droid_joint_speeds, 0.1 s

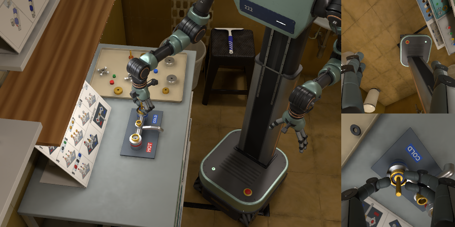R joints 11 12 82 12 -93 -85, 476 -320 924, 0 0 -100, 12 99 0, 22, tips 0 -21 129, 12 17 130, -12 19 130. L joints -32 6 130 7 -98 91, 243 249 967, -1 -2 -100, -7 -100 2, 126, tips 0 75 145, 12 -74 147, -12 -74 147. Torso joints 924. Base. Camera 1268 532 2244, -49 -43 -76, -65 76 -1

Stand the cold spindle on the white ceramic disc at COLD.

[-0.01, 0.00, 0.01, 0.00, 0.00, 0.00, 0.80, 0.000, 0.016, -0.004, 0.000, 0.000, 0.000, 0.000, 0.000, 0.000, -0.01, 0.01, 0.01, 0.01, 0.01, 0.01, 0.00, 0.000, 0.000, 0.000, 0.000, 0.000, 0.000, 0.000, 0.000, 0.000, 0.000, 0.000, 0.000, 0.00]
